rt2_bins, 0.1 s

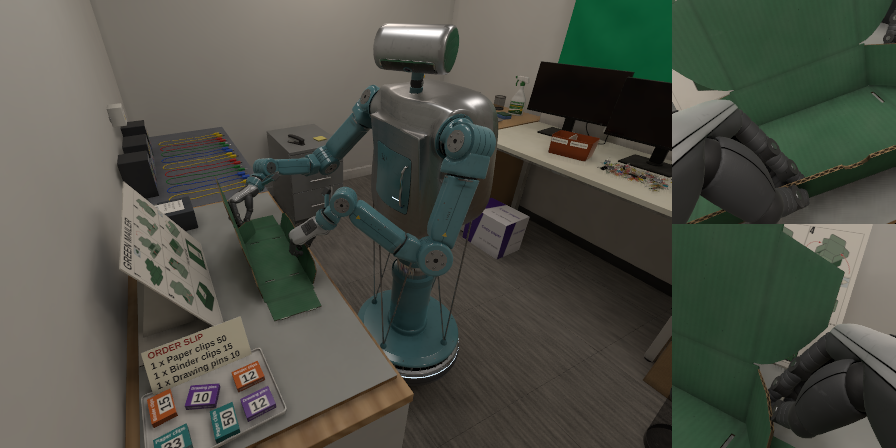R 613 -131 870, 13 57 -81, 97 9 22, 0, tips 14 42 123, 22 51 125, 4 50 125. L 484 65 863, 2 -40 -92, -99 -12 3, 0, tips 15 -31 123, 21 -42 123, 4 -48 124. Base. Camera 719 895 1493, -33 -78 -54, -92 40 -1

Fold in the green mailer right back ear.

0 125 137 127 123 125 119 255 129 130 127 128 126 128 128 127 127 128 128 128 128 128 128 255 128 128 128 128 128 128 128 128 128 128 128 128
